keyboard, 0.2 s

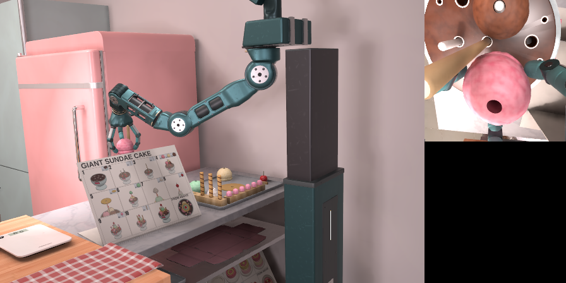R -371 299 1764, 3 99 16, 34 14 -93, 71, tips 0 -43 152, 38 22 152, -38 22 152. Base. Camera 563, -1 16 99, 100 4 0

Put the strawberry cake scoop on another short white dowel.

> d1 s1 k1 j2 x15
